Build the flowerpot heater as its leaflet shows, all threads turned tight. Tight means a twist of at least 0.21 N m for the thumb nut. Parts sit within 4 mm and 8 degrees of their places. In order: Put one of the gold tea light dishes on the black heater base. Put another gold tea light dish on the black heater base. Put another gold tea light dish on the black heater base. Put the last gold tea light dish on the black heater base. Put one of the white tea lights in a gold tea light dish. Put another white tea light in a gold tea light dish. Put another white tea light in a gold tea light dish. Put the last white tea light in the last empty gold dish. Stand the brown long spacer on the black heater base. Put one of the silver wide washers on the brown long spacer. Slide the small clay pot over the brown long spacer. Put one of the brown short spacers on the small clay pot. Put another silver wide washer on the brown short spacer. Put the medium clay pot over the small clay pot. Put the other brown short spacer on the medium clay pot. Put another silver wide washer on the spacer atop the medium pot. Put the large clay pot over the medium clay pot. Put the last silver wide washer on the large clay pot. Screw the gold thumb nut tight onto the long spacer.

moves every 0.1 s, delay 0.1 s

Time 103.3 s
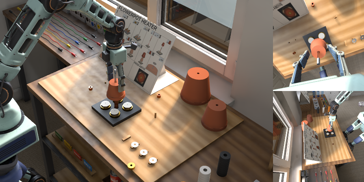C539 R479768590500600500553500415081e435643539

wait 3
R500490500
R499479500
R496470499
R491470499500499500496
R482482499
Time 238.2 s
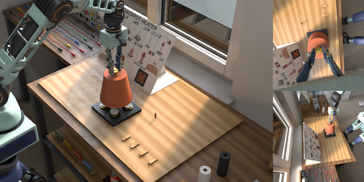C539 R479750590500600499428500430028e439642522

R500500501500514500500
R500500500500521500500
R500500500500524500500
R501500500500520500500
R500500500500514500500
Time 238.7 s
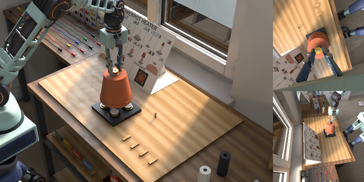C539 R479750590500600499411499454030e437641525

R500500501500509500500
R500500501500508500500
R500500500500508500500
R500500500500507500500
R500500500500510500500
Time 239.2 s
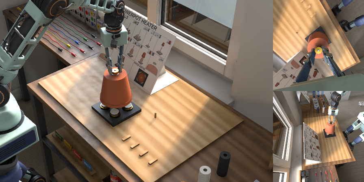C539 R479750590500600499404499471029e436640526

R500500500500517500500e499499501
R500500500500516500500
hold
R500500500500502500500
hold
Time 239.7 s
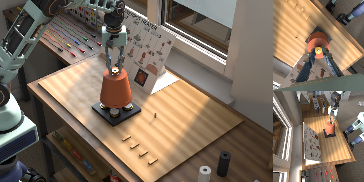C539 R479750590500600499401500489027e436640526

hold
hold
R500500500500501500519
hold
hold
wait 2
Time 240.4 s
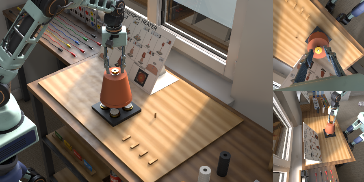C539 R479750590500600499400500490046e436640526

hold
R500495500
R500485500
R497474497
R492467493
R483467486
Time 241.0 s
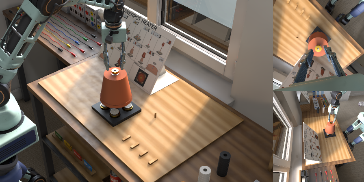C539 R478742589500600499400500490046e430636524

R473475477500500500500
R467483472
R466486471
R471490475
R478493482
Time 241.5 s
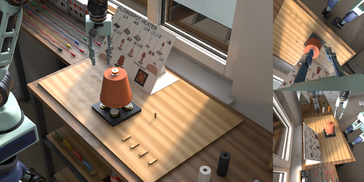C539 R463730577501600500400501491046e406625517

R487496489
hold
hold
hold
hold
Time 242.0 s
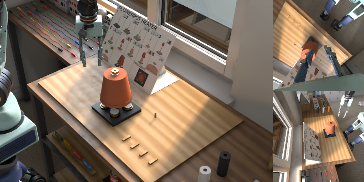C539 R458729573500600499400500491046e401624517

hold
R500500500
hold
hold
hold
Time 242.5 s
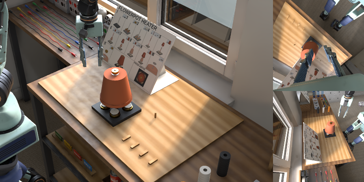C539 R458729573500600499400500491046e401624517

hold
hold
hold
hold
hold
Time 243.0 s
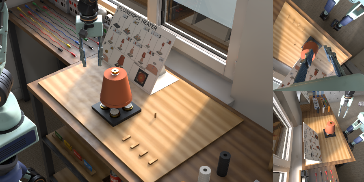C539 R458729573500600499400500491046e401624517

done
